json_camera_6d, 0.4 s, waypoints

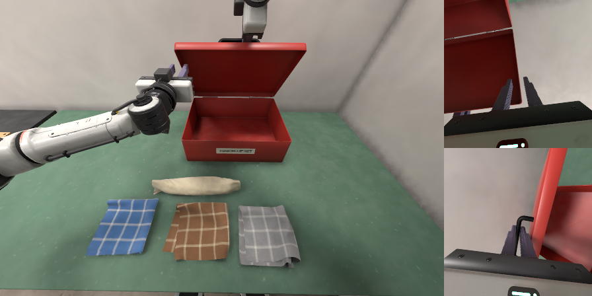R 73 -331 484, 1 -7 100, -2 100 7, 12. L -135 -248 491, 3 -71 70, -100 -2 2, 31. Base. Head 0 46. Camera 1278, 0 -70 -72
{"right": {"position": [0.073, -0.331, 0.484], "rotation": [1.000, 0.016, -0.012, -0.015, 0.998, 0.067], "gripper": 0.012}, "left": {"position": [-0.135, -0.248, 0.491], "rotation": [-0.005, 0.700, 0.714, -1.000, -0.023, 0.015], "gripper": 0.031}, "base": [0.000, 0.000, 0.000], "head": [0.002, 0.799]}

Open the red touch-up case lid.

{"right": {"position": [0.074, -0.332, 0.484], "rotation": [1.000, 0.007, -0.012, -0.006, 0.998, 0.069], "gripper": 0.009}, "left": {"position": [-0.135, -0.261, 0.502], "rotation": [-0.005, 0.700, 0.715, -1.000, -0.023, 0.015], "gripper": 0.027}, "base": [0.000, 0.000, 0.000], "head": [0.003, 0.801]}
